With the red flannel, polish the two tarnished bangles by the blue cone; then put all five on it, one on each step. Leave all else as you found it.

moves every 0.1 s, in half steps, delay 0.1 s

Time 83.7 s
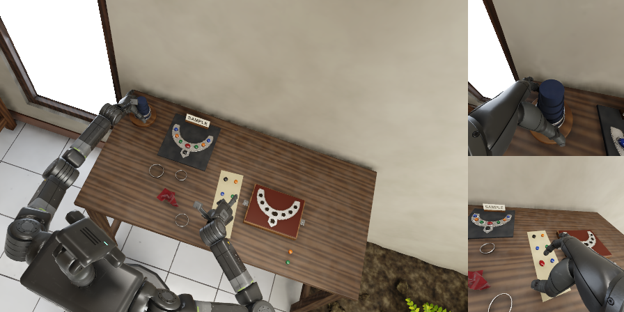C562 R537882385472591530573500568095t520509624i521584625m504653602r490537559l479538554e572849285 L456899502556582511526496403096t521508623i521403625m504347602r490462559l479463555e398858403

hold
Lt500501500
Lt501494501
Lt501493501
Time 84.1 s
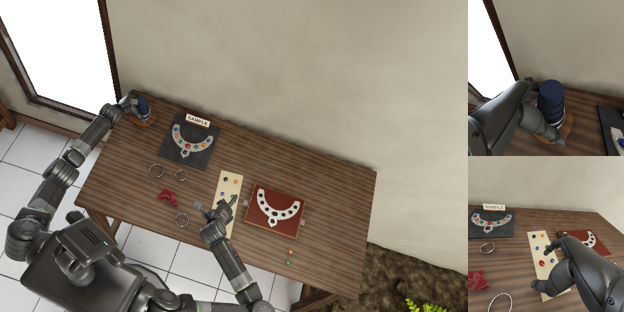C562 R537882385472591530573500568095t520509624i521584625m504653602r490537559l479538554e572849285 L456899502556582511526496403096t520511624i521404625m504347602r490462559l479463555e398858403

Lt500496500
Lt500502499
Lt499505499
Lt499505499
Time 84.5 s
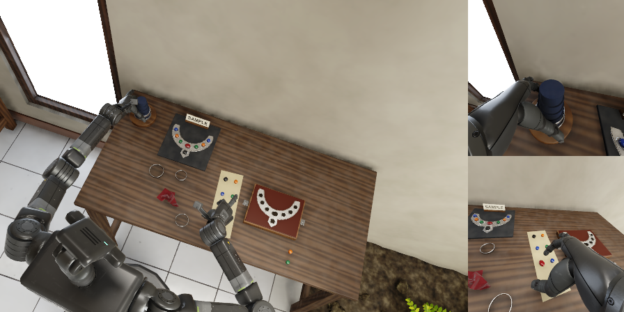C562 R537882385472591530573500568095t520509624i521584625m504653602r490537559l479538554e572849285 L456899502556582511526496403096t521506624i521404625m504347602r490462559l479463555e398858403

Lt499505499
Lt500501500
Lt500499500
Lt501497501
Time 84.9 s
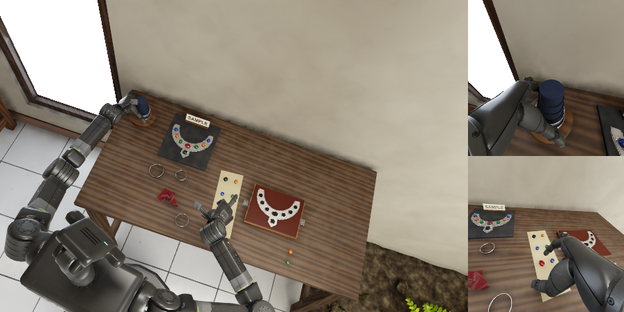C562 R537882385472591530573500568095t520509624i521584625m504653602r490537559l479538554e572849285 L456899502556582511526496403096t520511623i521404625m504347602r490462559l479463555e398858403

L495486497
L491468496
L478446494t500498500
L461426488t500496500e447492504
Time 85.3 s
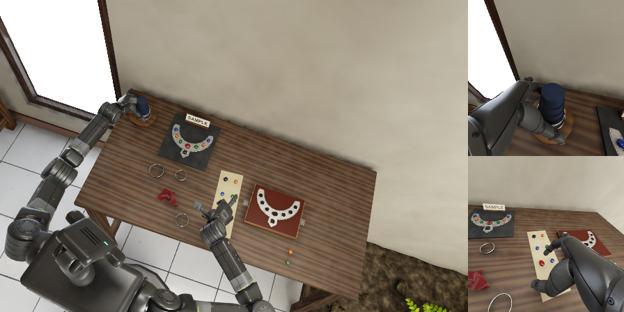C562 R537882385472591530573500568095t520509624i521584625m504653602r490537559l479538554e572849285 L455896502556582511526496404096t521508624i521404625m504347602r490462559l479463555e397858403

L458412474500504500500
L474406457501508502500t500497500
L502412437501512502500t502499500
L524426421499514502500t503499500
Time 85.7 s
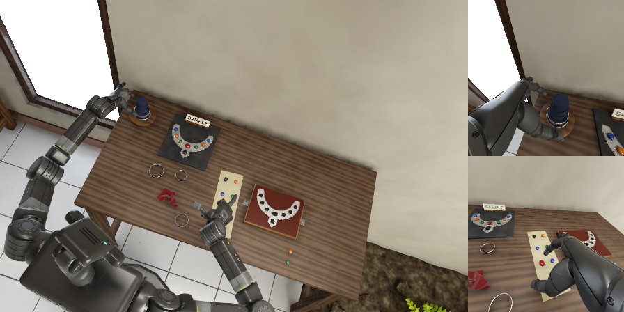C562 R537882385472591530573500568095t520509624i521584625m504653602r490537559l479538554e572849285 L448878496556582510523496403096t521504624i521404625m504347602r490462559l479463555e385857403

L539446406499516504500
L545466399499518504500
L548482394499518504500e484516486
L549492391499518502500e488518487
